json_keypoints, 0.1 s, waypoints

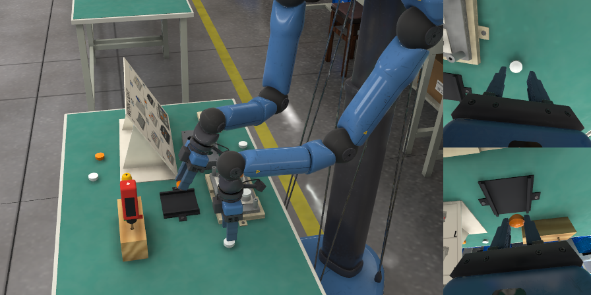R 526 -203 96, 38 -19 -90, 43 90 -1, 31. L 537 21 62, 0 0 -100, 51 86 0, 46. Base. Camera 1314 828 1089, -56 -61 -56, -74 67 1
{"right": {"points": [480.0, -180.5, 204.9, 515.1, -225.9, 96.5, 536.9, -180.2, 96.3]}, "left": {"points": [537.7, 20.5, 181.9, 554.2, 48.8, 61.9, 520.7, -7.8, 61.9]}, "base": [0.0, 0.0, 0.000]}

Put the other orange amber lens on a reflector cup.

{"right": {"points": [427.8, -123.8, 204.1, 460.6, -169.5, 95.3, 483.8, -126.7, 95.2]}, "left": {"points": [537.8, 20.7, 181.7, 553.5, 48.5, 61.4, 520.6, -8.4, 61.9]}, "base": [-0.2, 0.0, 0.000]}
